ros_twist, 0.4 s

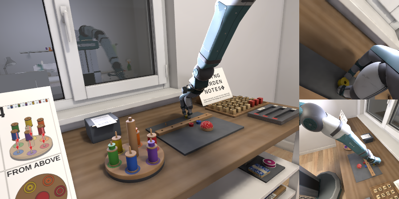R 723 -61 24, -3 0 -100, 99 -11 -3, 6, tips 15 32 124, 15 62 125, 6 44 72. Base. Camera 97 427 323, 87 -42 -26, -45 -89 -9

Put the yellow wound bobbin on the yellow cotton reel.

twist: {linear: {x: -0.013, y: 0.165, z: 0.059}, angular: {x: 0.00, y: 0.00, z: 0.25}}
gripper: {position: 0.000}
thumb: {thumb_x: 0.000, thumb_y: 0.000, thumb_z: 0.000}
index: {index_x: 0.000, index_y: 0.000, index_z: 0.000}
middle: {middle_x: 0.000, middle_y: 0.000, middle_z: -0.006}
cmd_vel: {linear: {x: 0.000, y: 0.000}, angular: {z: 0.000}}
